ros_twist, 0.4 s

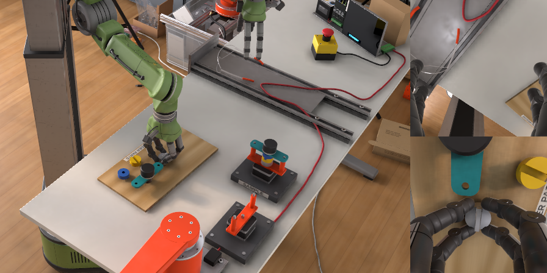R 216 -372 26, 0 0 -100, -81 59 0, 7, tips 19 -12 146, 18 11 146, -18 10 146, -18 -11 146. L 483 -88 227, 0 0 -100, 0 -100 0, 126, tips 18 74 147, 18 -74 147, -18 -74 147, -18 74 147. Base. Camera 135 -1581 1207, 12 73 -67, 99 -10 7

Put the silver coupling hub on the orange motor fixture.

right_twist: {linear: {x: 0.019, y: -0.025, z: 0.119}, angular: {x: 0.00, y: 0.00, z: 0.02}}
right_gripper: {position: 0.000}
right_thumb: {thumb_x: 0.000, thumb_y: 0.000, thumb_z: 0.000}
right_index: {index_x: 0.000, index_y: 0.000, index_z: 0.000}
right_middle: {middle_x: 0.000, middle_y: 0.003, middle_z: 0.002}
right_ring: {ring_x: 0.000, ring_y: 0.000, ring_z: 0.000}
left_twist: {linear: {x: 0.000, y: 0.000, z: 0.000}, angular: {x: 0.00, y: 0.00, z: 0.00}}
left_gripper: {position: 0.126}
left_thumb: {thumb_x: 0.000, thumb_y: 0.000, thumb_z: 0.000}
left_index: {index_x: 0.000, index_y: 0.000, index_z: 0.000}
left_middle: {middle_x: 0.000, middle_y: 0.000, middle_z: 0.000}
left_ring: {ring_x: 0.000, ring_y: 0.000, ring_z: 0.000}
cmd_vel: {linear: {x: 0.000, y: 0.000}, angular: {z: 0.000}}
